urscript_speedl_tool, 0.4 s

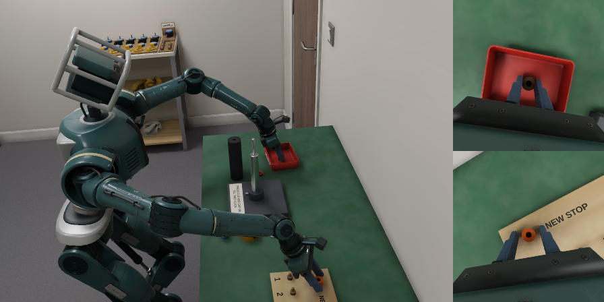R 182 985 886, 48 87 -12, -23 -1 -97, 44. L 146 992 1555, 37 93 4, 10 0 -99, 24. Base. Camera 1015, -4 52 85, 100 8 0

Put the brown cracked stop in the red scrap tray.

speedl(in_tool([0.000, 0.000, 0.000, 0.00, 0.00, 0.00]), a=5) # right
rq_move(241) # right
speedl(in_tool([0.001, 0.001, -0.002, 0.00, 0.00, 0.00]), a=5) # left
rq_move(152) # left
set_base([0.000, 0.000, 0.000])
